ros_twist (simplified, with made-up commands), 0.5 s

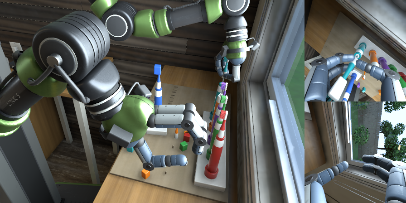R 501 -299 341, 89 -15 -42, 43 -3 90, 29, tips 0 -24 129, 12 23 131, -12 23 131. L 658 156 219, -3 26 -97, 32 -91 -26, 0, tips 0 8 128, 12 -10 131, -12 -8 130. Base. Camera 446 -545 623, -4 80 -60, 100 5 1

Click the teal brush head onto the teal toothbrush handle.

right_twist: {linear: {x: 0.000, y: 0.000, z: 0.000}, angular: {x: 0.00, y: 0.00, z: 0.00}}
right_gripper: {position: 0.030}
right_thumb: {thumb_x: 0.000, thumb_y: 0.000, thumb_z: 0.000}
right_index: {index_x: 0.000, index_y: 0.000, index_z: 0.000}
right_middle: {middle_x: 0.000, middle_y: 0.000, middle_z: 0.000}
left_twist: {linear: {x: 0.000, y: 0.000, z: -0.035}, angular: {x: 0.00, y: 0.00, z: 0.00}}
left_gripper: {position: 0.000}
left_thumb: {thumb_x: 0.000, thumb_y: 0.000, thumb_z: 0.000}
left_index: {index_x: 0.000, index_y: 0.000, index_z: 0.000}
left_middle: {middle_x: 0.000, middle_y: 0.000, middle_z: 0.000}
cmd_vel: {linear: {x: 0.000, y: 0.000}, angular: {z: 0.000}}
